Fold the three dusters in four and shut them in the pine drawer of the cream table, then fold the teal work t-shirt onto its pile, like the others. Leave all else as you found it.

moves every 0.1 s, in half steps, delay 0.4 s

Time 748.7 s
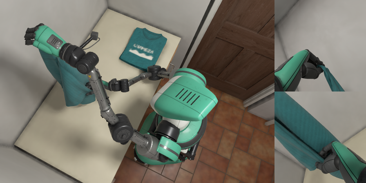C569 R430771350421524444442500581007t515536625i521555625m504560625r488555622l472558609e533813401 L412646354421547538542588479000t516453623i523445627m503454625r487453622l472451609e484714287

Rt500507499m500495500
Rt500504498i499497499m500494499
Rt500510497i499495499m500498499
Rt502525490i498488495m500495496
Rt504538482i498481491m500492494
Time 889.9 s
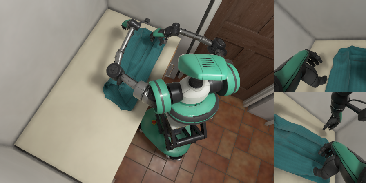C569 R538807461500600500415500552046t515516624i521577625m504577625r487578621l472580609e638790440 L490807484500600500541500409044t515483624i521423626m504424625r488423622l473422610e470776383

B498501500
B494505500
B488511500
B481517500
R496496492 B475522500
B470527500
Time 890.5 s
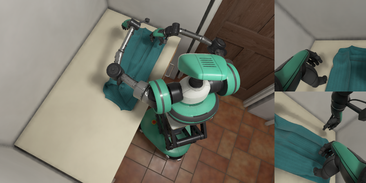C569 R538807461500600499414500552046t515516624i521577625m504577625r487578621l472580609e638790440 L490807484500600500541500409044t515483624i521423626m504424625r488423622l473422610e470776383

B466530500
B462533500
B460536500
B458537500
B457537500
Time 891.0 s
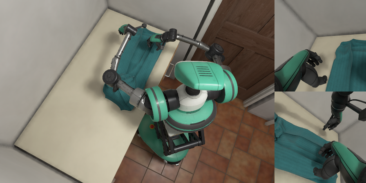C569 R533807450500600499414500552046t515516624i521577625m504577625r487578621l472580609e632790427 L485807473500600500541500409044t515483624i521423626m504424625r488423622l473422610e464776370

B458537500
B460536500
B463533500
B467529500
B472524500
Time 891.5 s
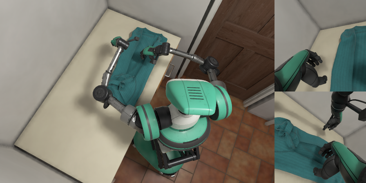C569 R521807425500600499414500552046t515516624i521577625m504577625r487578621l472580609e620790401 L473807448500600500541500409044t515483624i521423626m504424625r488423622l473422610e452776344

B477520500
B484515500
B490509500
R502502504500500500500
hold
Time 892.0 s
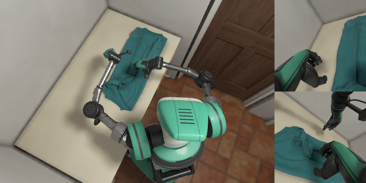C569 R509807399500600500414500552046t515516624i521577625m504577625r487578621l472580609e609790379 L460807422500600500541500409044t515483624i521423626m504424625r488423622l473422610e441776322

hold
hold
hold
hold
hold
